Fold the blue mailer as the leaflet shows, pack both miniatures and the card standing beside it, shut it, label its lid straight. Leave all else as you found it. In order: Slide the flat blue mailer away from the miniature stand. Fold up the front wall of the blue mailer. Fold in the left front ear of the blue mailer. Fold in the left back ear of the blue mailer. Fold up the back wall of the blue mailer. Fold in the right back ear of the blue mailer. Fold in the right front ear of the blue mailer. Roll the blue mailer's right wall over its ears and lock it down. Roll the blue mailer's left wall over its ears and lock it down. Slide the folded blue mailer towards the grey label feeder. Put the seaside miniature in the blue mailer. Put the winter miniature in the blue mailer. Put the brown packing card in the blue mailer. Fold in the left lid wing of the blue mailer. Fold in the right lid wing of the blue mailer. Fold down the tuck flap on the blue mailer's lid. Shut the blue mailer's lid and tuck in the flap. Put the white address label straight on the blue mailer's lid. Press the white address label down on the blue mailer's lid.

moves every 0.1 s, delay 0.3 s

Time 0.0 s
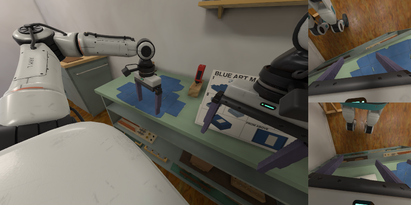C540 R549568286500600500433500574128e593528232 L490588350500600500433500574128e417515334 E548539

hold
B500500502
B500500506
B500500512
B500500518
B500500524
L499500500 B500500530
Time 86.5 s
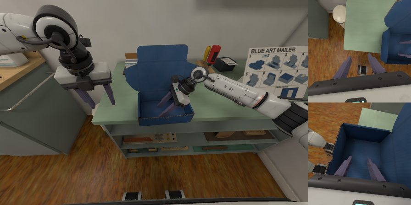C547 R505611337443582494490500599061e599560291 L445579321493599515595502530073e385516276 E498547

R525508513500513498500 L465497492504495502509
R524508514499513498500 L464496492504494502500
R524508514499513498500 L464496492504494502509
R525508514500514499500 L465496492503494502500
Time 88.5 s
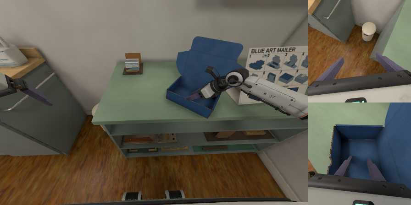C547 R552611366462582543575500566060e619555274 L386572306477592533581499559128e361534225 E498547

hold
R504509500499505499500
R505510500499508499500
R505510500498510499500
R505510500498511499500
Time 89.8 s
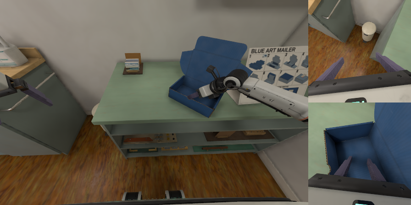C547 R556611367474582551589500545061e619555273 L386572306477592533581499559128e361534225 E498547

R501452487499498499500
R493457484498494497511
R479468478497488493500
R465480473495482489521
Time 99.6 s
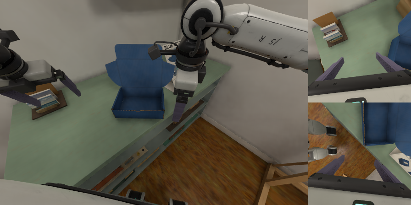C546 R526573316504599513529486595120e591521280 L409572331486592537593499537128e364535260 E513545

hold
hold
hold
hold
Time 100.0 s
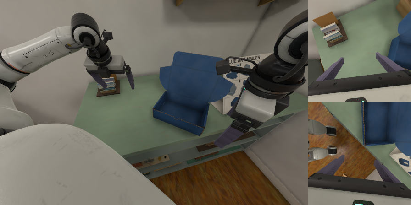C543 R558574297509599511565486575120e603522237 L458573359503592540600499495128e388536312 E537543

hold
hold
L486503519505496501500
L471507539510493502500
L466509545511492502500
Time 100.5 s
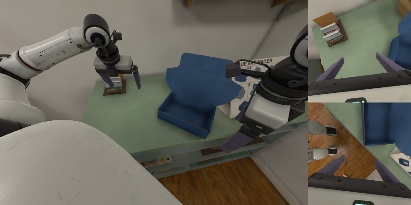C543 R561574295509599510568486572120e604522233 L462573360504592540600499492128e391536315 E539542

L466508545511492502500
L467508545512492502500
L467509545512491502500
L467512544512491502500
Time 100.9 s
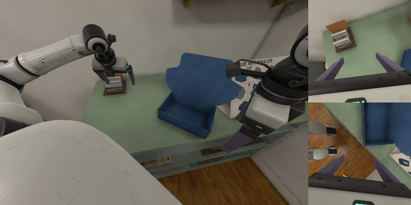C543 R561574295509599510568486572120e604522233 L451576376497586551600502502128e387538311 E539542

L468515542512491502500
L471523537513491502500
L477528531513491501500
L487519517508495501500
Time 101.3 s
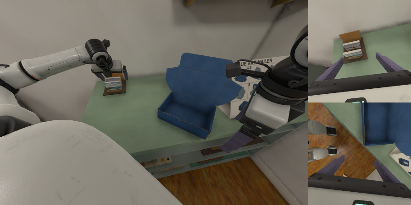C543 R561574295509599510568486572120e604522233 L436581395486576564599504516128e385539308 E539542

L496506505
hold
L500500500
hold
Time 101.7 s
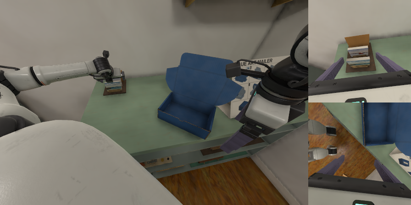C543 R561574295509599510568486572120e604522233 L428590406478566572596503526128e385539309 E539542

hold
hold
L499500500
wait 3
L496499498501503498500e493506488
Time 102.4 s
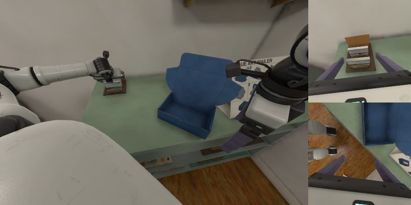C543 R561574295509599510568486572120e604522233 L427590406478566572596503526128e385539309 E539542

L492501495501506497500e487509479
L494516496501505498500
L498532499
L500535500
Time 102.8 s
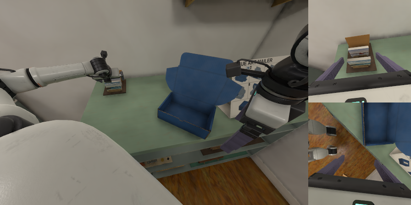C543 R561574295509599510568486572120e603522233 L426590405482566573597501523128e384540307 E539542

L501527500
L500514499
hold
L500501500
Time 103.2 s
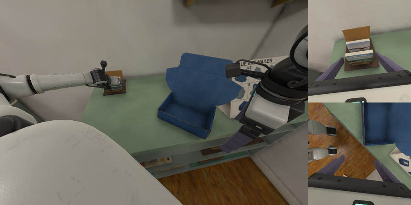C543 R561574295509599510568486572120e604522233 L425602405484565574598500520128e382541304 E539542

L500500500500500500466
L500500500
hold
hold
hold
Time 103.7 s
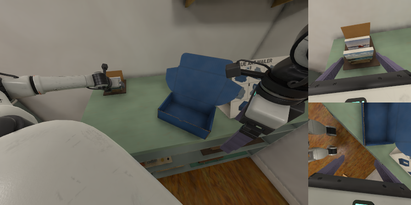C543 R561574295509599510568486572120e604522233 L425605405485565574598500520128e383541305 E539542

hold
L500499500
L500492500
L500485500
L500482500
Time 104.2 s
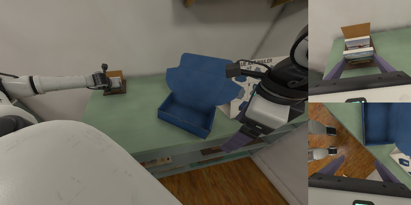C543 R561574295509599510568486572120e604522233 L425605405485565574598500520101e383541305 E539542

L500483500
L500489500
hold
hold
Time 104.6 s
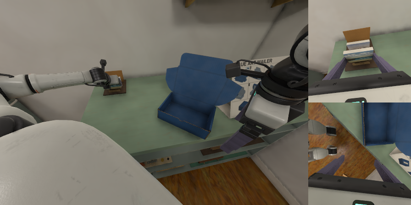C543 R561574295509599510568486572120e604522233 L425598405485565574598500520101e382541304 E539542

hold
L515480493493495494500
L531462484486491488500
L544464476484491487500
L550473472485492487500
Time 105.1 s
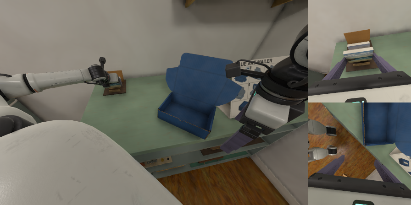C543 R561574295509599510568486572120e604522233 L425597405485565574598500520101e382541303 E539542

L554481470485493488500
L557486469485493488500
L559490468486493488500
L559492467487493489500e528484522
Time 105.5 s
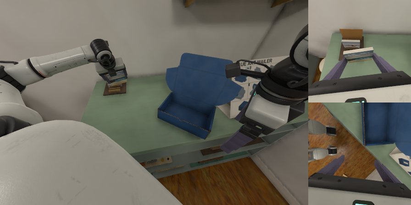C543 R561574295510599510568486572120e604522233 L442582395490582557593487534101e389538313 E539542

L558494468487494489500e529483520
L558494469488494489500e529486518
L558497468488494489500e529489516
L558498468487494489500e531491515
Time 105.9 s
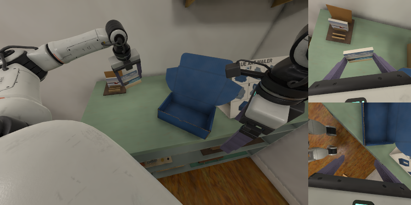C543 R561574295510599510568486572120e604522233 L468577381501593538586480547101e401532325 E539542

L559499468487494489500e530493513
L559500468487494489500
L559501468487494489500
L559502469487494489500
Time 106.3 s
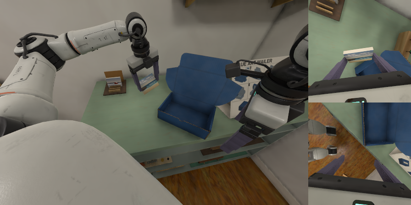C543 R561574295510599510568486572120e604522233 L494575367513597520577477560101e415526333 E539542

L559504469486494489500
L559507469485494489500e531506507
L558513470484494489500e527510505
L555519472482494488500e527518505
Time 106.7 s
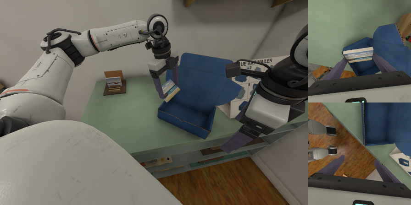C543 R561574295510599510568486572120e604522233 L521576353527596502567479571101e429525338 E539542

L549530478480494489500e522529504
L539537484480494490500e516532502
L522526492488496493500e506525500
L506509499e499509500
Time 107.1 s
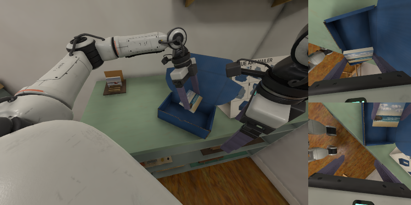C543 R561574295510599510568486572120e603522233 L546581339543588482557489581101e443530341 E539542

L499501501500500499500
hold
hold
hold
